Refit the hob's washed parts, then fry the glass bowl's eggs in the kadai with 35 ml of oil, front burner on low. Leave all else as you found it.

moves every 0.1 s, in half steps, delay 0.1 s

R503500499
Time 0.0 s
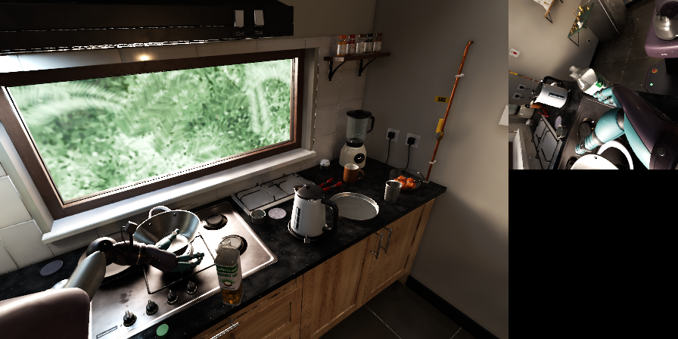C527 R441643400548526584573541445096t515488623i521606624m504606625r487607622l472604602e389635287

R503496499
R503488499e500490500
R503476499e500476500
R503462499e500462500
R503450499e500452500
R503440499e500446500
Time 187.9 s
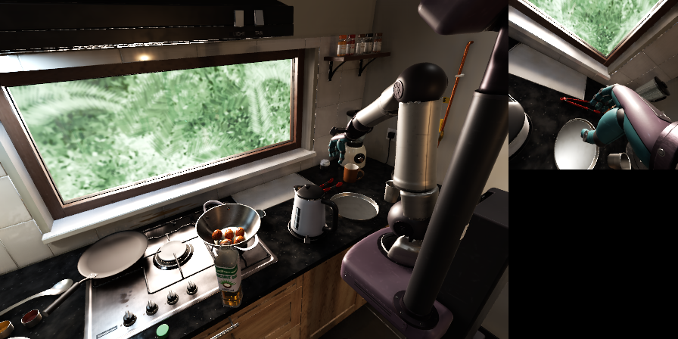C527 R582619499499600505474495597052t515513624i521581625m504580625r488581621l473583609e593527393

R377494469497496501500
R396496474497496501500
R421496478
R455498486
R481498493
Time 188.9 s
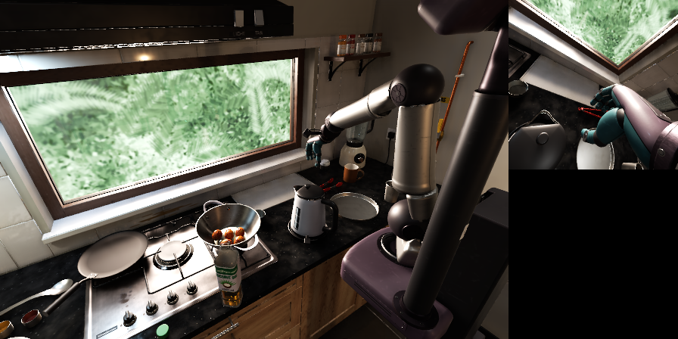C527 R561619494499600503472497596052t515513624i521581625m504580625r488581621l473583609e590527390

R504500500
hold
hold
hold
hold
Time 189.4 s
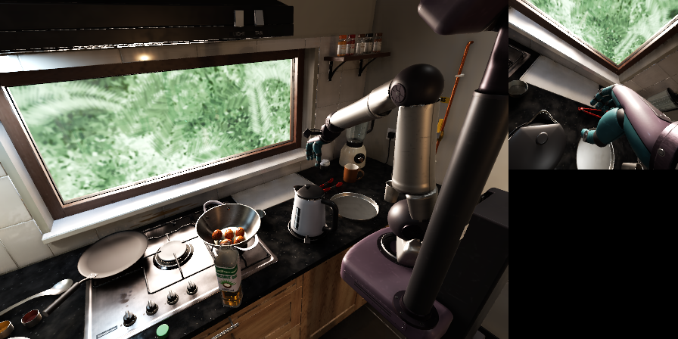C527 R561619494499600503472497596052t515513624i521581625m504580625r488581621l473583609e590527390

Rt500499501i500501501
Rt500494502i501507502m500505501r500494499l500499500
Rt500485501i501512501m501513501r500474488l502484498
Rt500480499i502519499m502520500r501463468l506462484
Rt500482497i502517497m502520499r502470453l506460462
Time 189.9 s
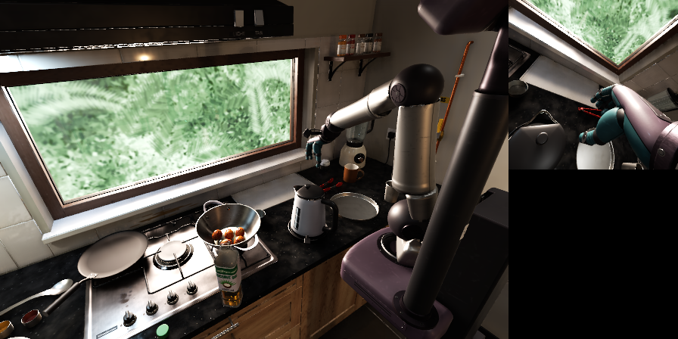C527 R561619494499600503472497596081t515498625i522595627m505593626r488553606l476561605e590527390

Rm501513499r501487464l502478456
Ri501504499l501495471
Rr501500496l500500491
Rr501500498l501500498
Rr500500498l501500498
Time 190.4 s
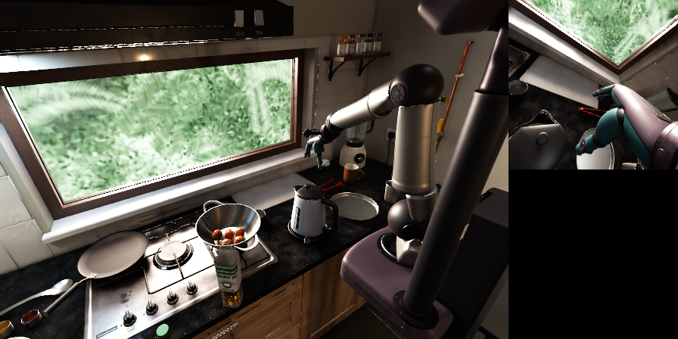C527 R561619494499600503472497596096t515488623i524606624m506606625r490540570l479538562e590527390

Rr500500498
Rr500500498l500501499
Rr500500498
hold
Rr500501499
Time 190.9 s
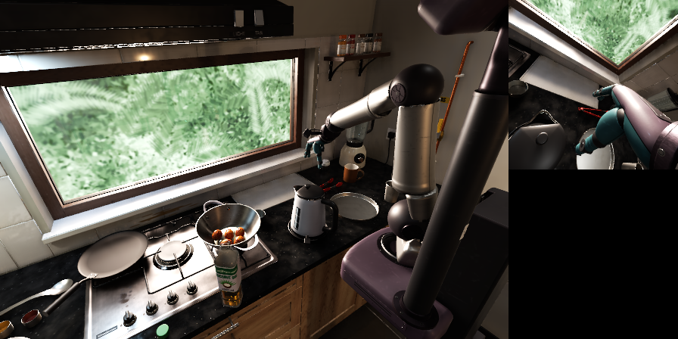C527 R561619494499600503472497596096t515488623i524606624m506606625r490540567l479539560e590527390

hold
hold
hold
hold
hold
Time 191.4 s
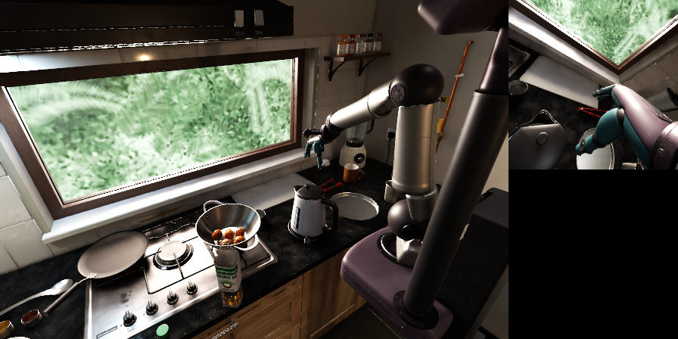C527 R561619494499600503472497596096t515488623i524606624m506606625r490540566l479539560e590527390

hold
hold
hold
hold
hold
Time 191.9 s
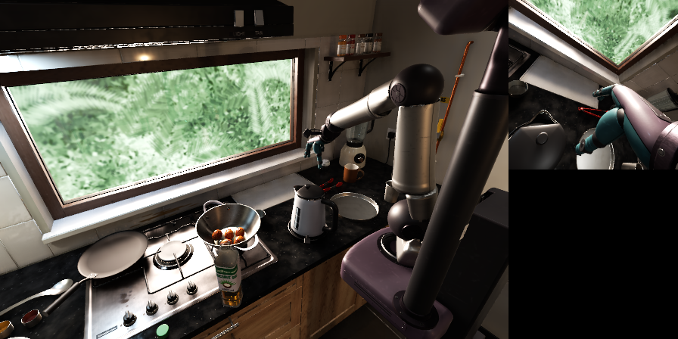C527 R561619494499600503472497596096t515488623i524606624m506606625r490540566l479539560e590527390

hold
hold
hold
hold
hold
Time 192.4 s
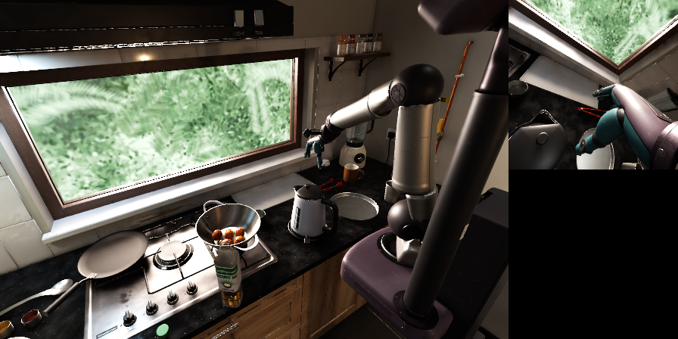C527 R561619494499600503472497596096t515488623i524606624m506606625r490540566l479539560e590527390

B500501500
B500505500
B499512500
B498521500
B497529500
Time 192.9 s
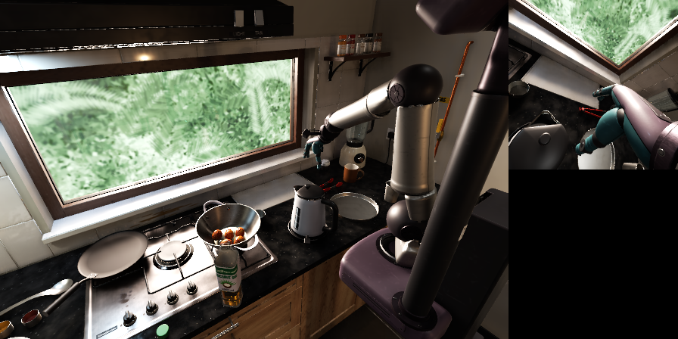C527 R558619492499600503472497596096t515488623i524606624m506606625r490540566l479539560e586527388

B497536501
B497542501
B496548501
B495554500
B495559500
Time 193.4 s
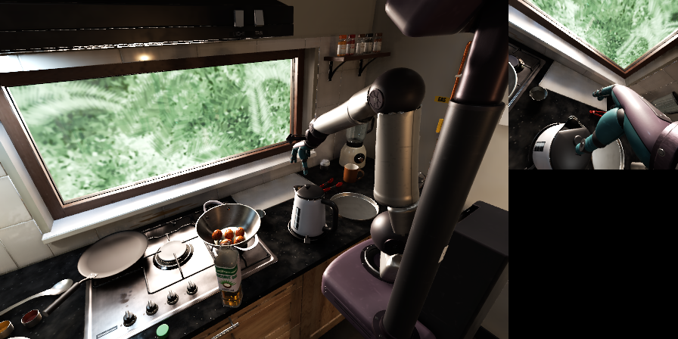C527 R539619479499600503472497596096t515488623i524606624m506606625r490540566l479539560e568527375

B495564501
B494567501
B494571501
B494573501
B494575501
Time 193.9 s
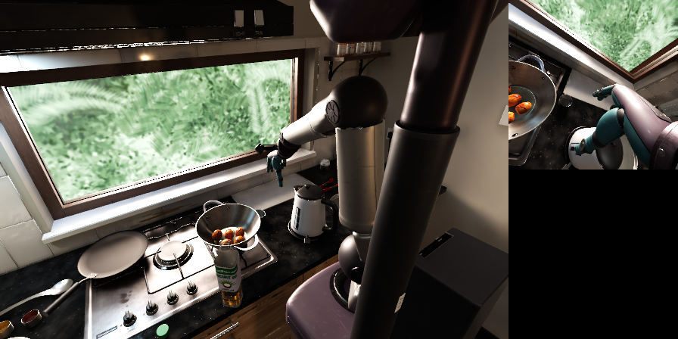C527 R510619458499600503472497596096t515488623i524606624m506606625r490540566l479539560e539527355

B494575501
B494576501
B494575501
B494573500
B494570500
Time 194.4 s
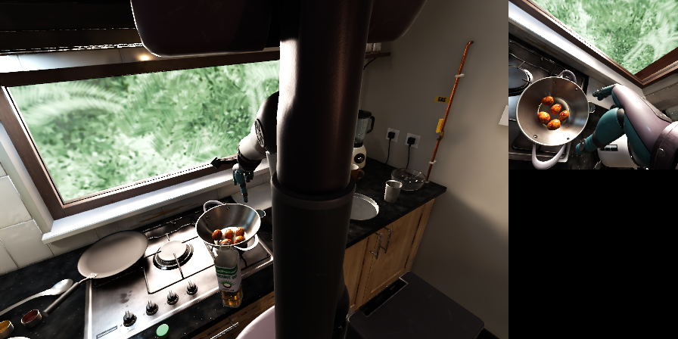C527 R478619436499600503471497596096t515488623i524606624m506606625r490540566l479539560e508527332

B494567501
B494563501
B495559501
B495554501
B496548501
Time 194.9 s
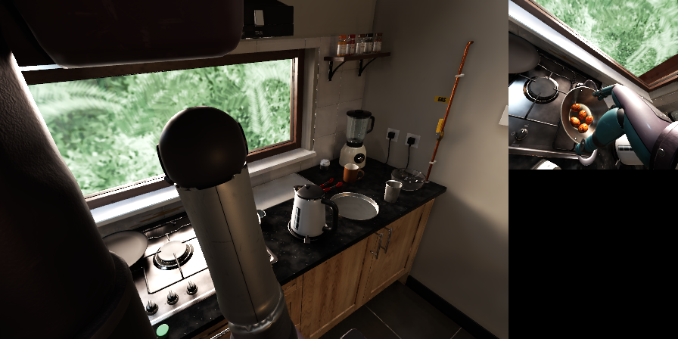C527 R452619417499600503471497596096t515488623i524606624m506606625r490540566l479539560e482527314

B496541500
B497534500
B498528500
B499520500
B499512500
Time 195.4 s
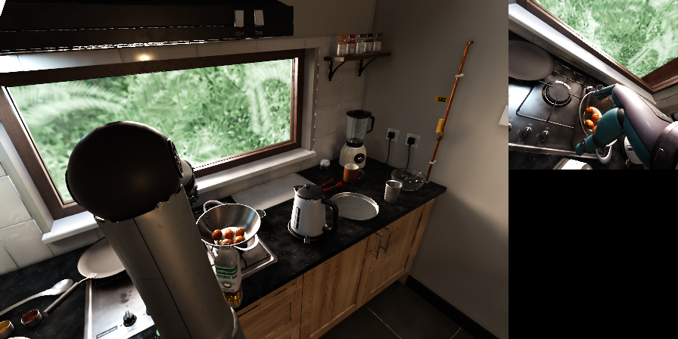C527 R438619407499600503471497596096t515488623i524606624m506606625r490540566l479539560e468527304

hold
hold
hold
hold
hold
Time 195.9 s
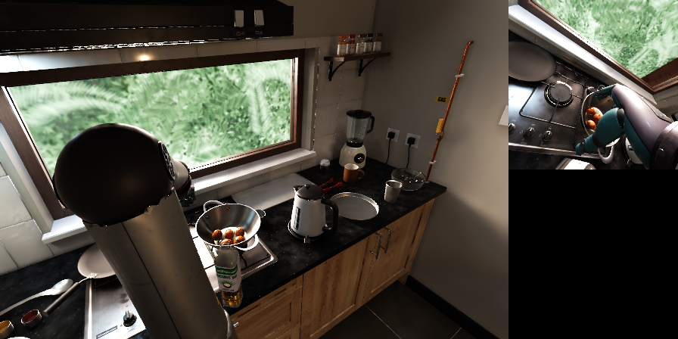C527 R438619407499600503471497596096t515488623i524606624m506606625r490540566l479539560e468527303

hold
hold
hold
hold
hold
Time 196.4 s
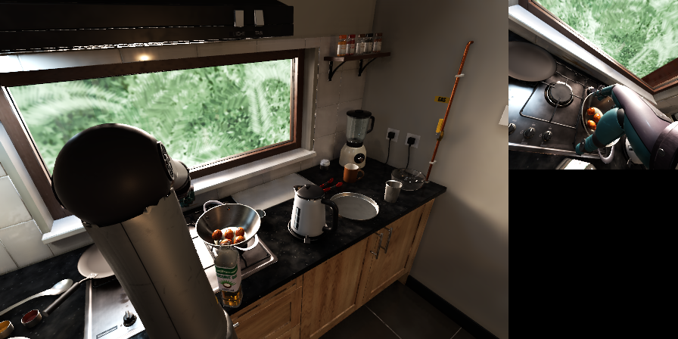C527 R437619407499600503471497596096t515488623i524606624m506606625r490540566l479539560e467527303

hold
hold
hold
hold
hold
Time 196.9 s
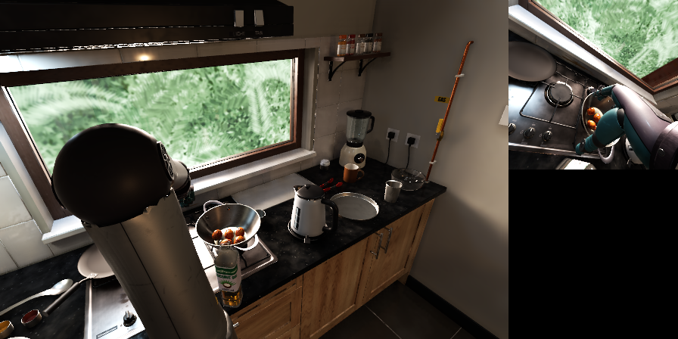C527 R437619407499600503471497596096t515488623i524606624m506606625r490540566l479539560e467527303

hold
hold
hold
R501506498500508500500t500504501i500498501m500498500
R498514499497518501500t500517502i500488501m500488500
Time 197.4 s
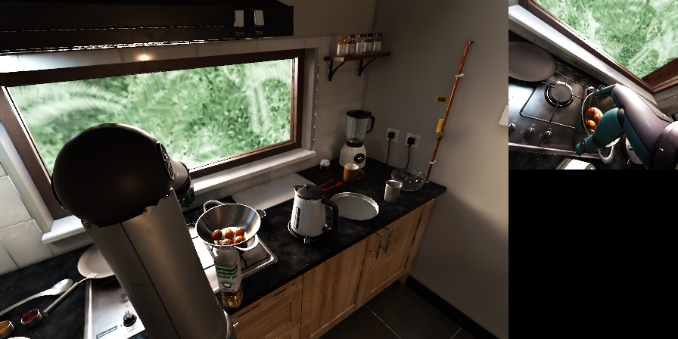C527 R437619407499600503472497596096t515489623i524605625m506606625r490540566l479539560e467527303

R496526500496530503500t500517501i500489501
R493532501495538502500t500513500i500489500m500488500
R491536500495544502500t500511500i500490500m500488500
R491536500495546502500i500489500m500488500
R491538500495548502500t500505500i500501500m500500499
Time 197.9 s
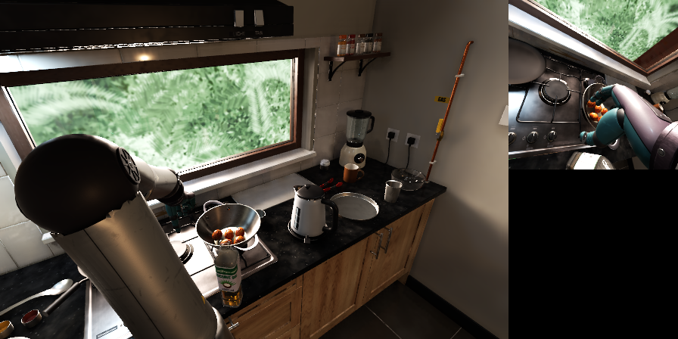C527 R436626407498600500498500600059t515511625i524585626m506585625r490540566l479539560e454531303

R493538501495548502500t501515498i499498500m500497499r500500499l500500499
R493540501495548502500t500501500i500497500m500496500r500499500l500499500
R493538501495548502500i500497499
R493538501494548504500i500496500
R494540499494548504500r500501500
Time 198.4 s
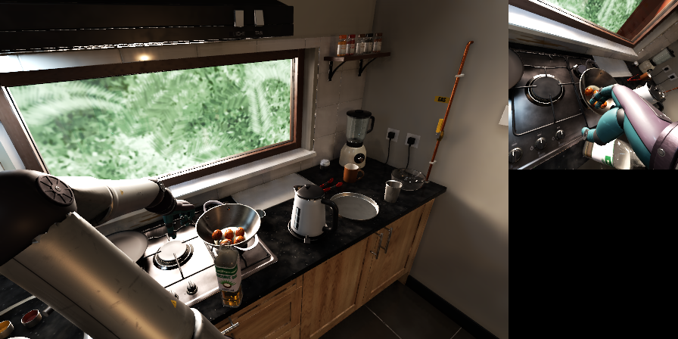C527 R433634407496600497533505594052t515514625i524582625m506581625r490540566l479538560e434540303

R496538500494548504500i500498500l500501500
R496540500495548502500
R493538501495548502500
R493540501495548502500
R493538501495548502500
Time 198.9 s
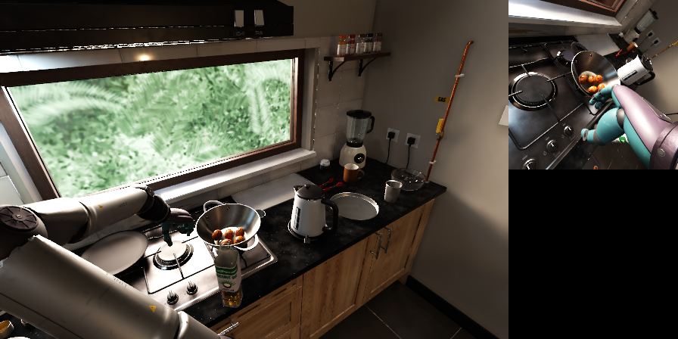C527 R431643407493600495564509576052t515514625i523580625m506580625r490541566l478539560e419552306

R496538500494546504500
R496538500495546502500e456560525
R498538499495548502500
R500538496496548500500
R501536494496548498500
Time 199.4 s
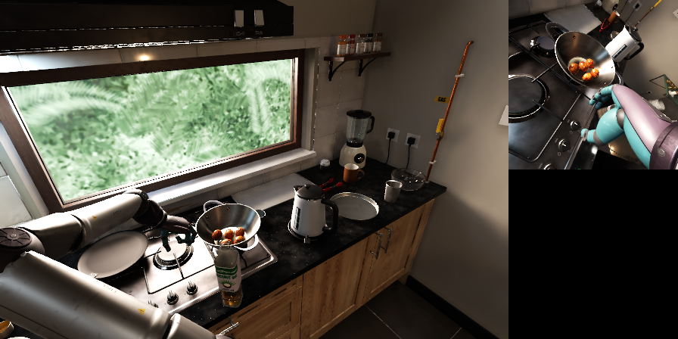C527 R430651407489599494587512549052t515514625i523580625m506580625r490541566l478539560e410565311

R505534491497548496500
R505532489497548496500
R508532488498548495500
R510532489498546495500
R508534488498546495500
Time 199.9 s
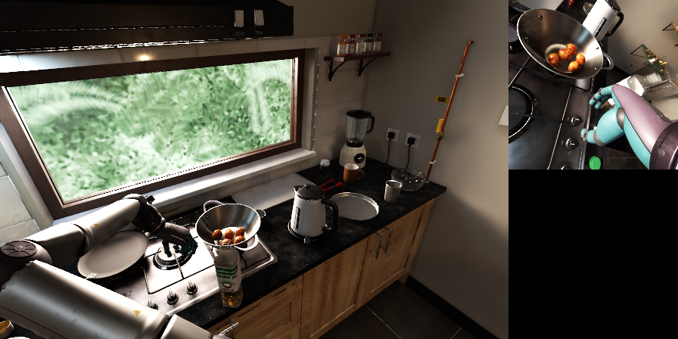C527 R430658405491600497598509515052t515514625i523580625m506580625r490541566l478539560e405575316

R508532488498548495500
R508532488500548496500
R510532489500548496500
R510532489498548495500
R510532489498548495500
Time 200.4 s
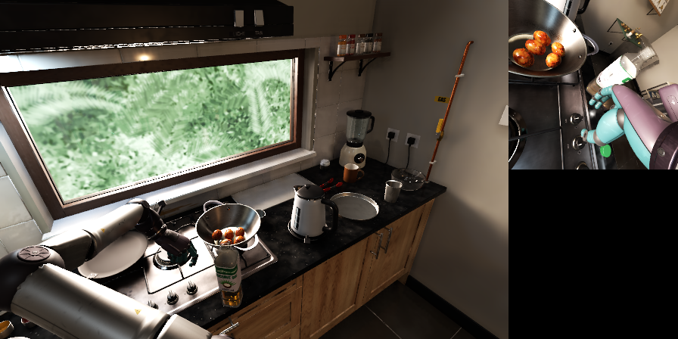C527 R432665403495600499598505480052t515514625i523580625m506580625r490541566l478539560e404584323

R507532490498548495500e499544538
R507534490498546495500
R508532488497548496500
R507532490499548497500
R510532489500548496500
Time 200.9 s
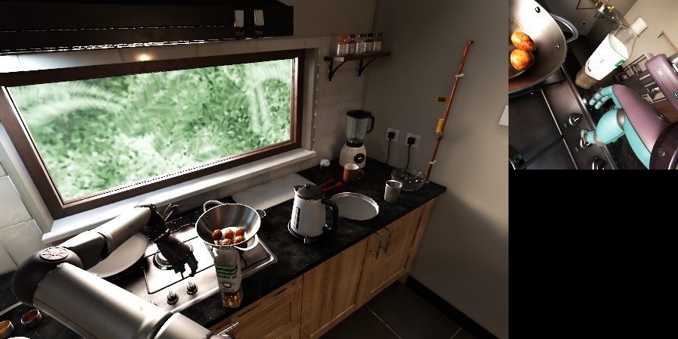C527 R433673401499600499585501447052t515514625i523580625m506580625r490541566l478539560e404591330

R507532490498544495500
R507526490497538496500
R505520494499530497500
R504512496500520500500
hold
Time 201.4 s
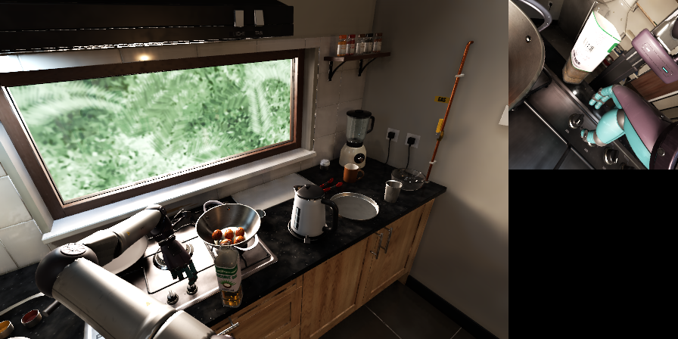C527 R434678399502600499568498427052t515514625i523580625m506580625r490541566l478539560e406596336

hold
hold
R507516499
R510532498
R510544498
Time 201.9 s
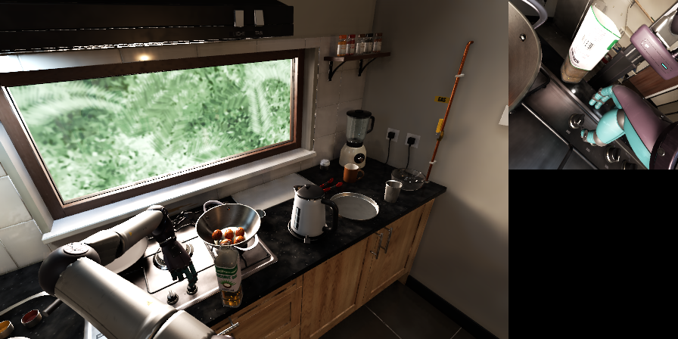C527 R435681399501600499567498426052t515514625i523580625m506580625r490541566l478539560e406597337

R509544500
R505542498e497532505
R505542498
R503540499
R503536499
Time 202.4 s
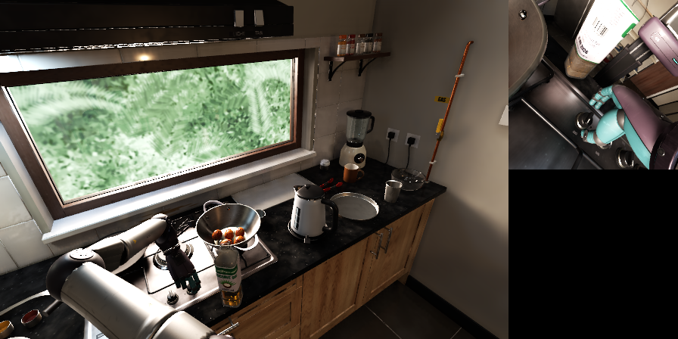C527 R436690399501600499567498426052t515514625i523580625m506580625r490541566l478539560e406603339

R503524499
R503512499
hold
hold
hold
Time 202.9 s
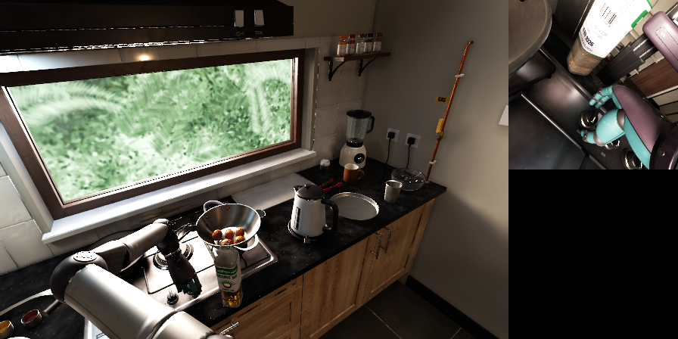C527 R435693399501600499567498426052t515514625i523580625m506580625r490541566l478539560e406605339

Rt500512500i500488500m500488500
hold
Rt500511500i500488500m500488500
Rt500502499i500500499m500500499
Rt500505498i500501499m500501499r500500498l501500498
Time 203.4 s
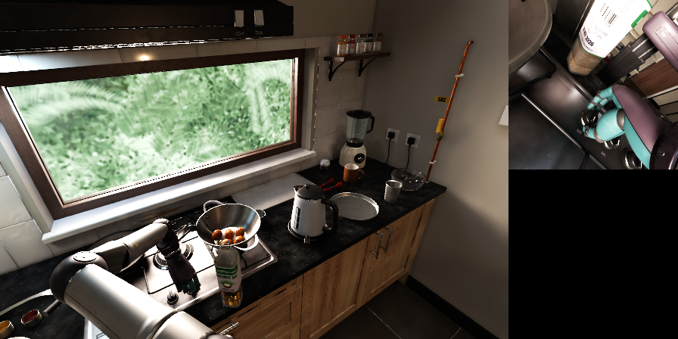C527 R435693399501600499567499426030t515523625i524567625m506568625r490541566l478539560e406605339

Rr500500497
Rt501508499i500496500m500496500r500500497l500500497
Rt501509499r500500497
Rt501510499i500496500r500500497l500500498
Rt501511498i499496500m500497499l501501498
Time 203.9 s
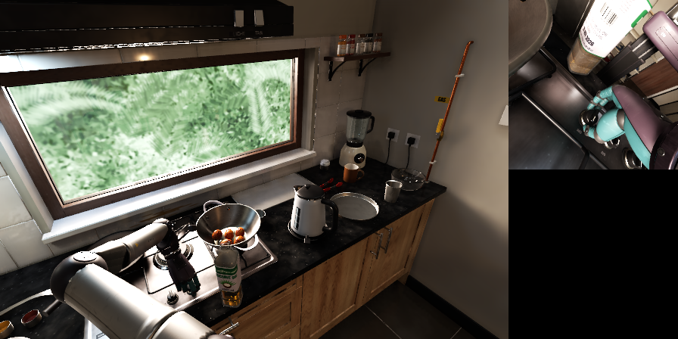C527 R435693399501600499567499426026t515525624i524566625m506566625r490540562l479539556e406605339

R504500497500496500500t501513497i499495499m500496499r500501498l501501498
R504500497500488500500t501515497i499495499m500495499r500501498l500501498
R504500497500478500500t501516496i500494498m500494498r499501498
R504500497500466500500t501517496r499501498l500501498
R504500497500458500500t500518495i499494498r500501498
